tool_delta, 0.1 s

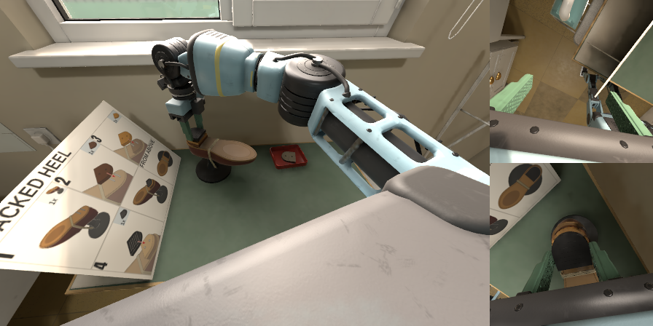R -163 325 434, 0 100 1, 35 -1 94, 52. L -448 170 55, 0 100 0, 93 0 36, 110. Base. Head -21 48. Camera 1413, 0 74 67, 100 0 0

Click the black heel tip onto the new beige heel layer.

R500500506500500500488 L500500500 B500500500 E501500
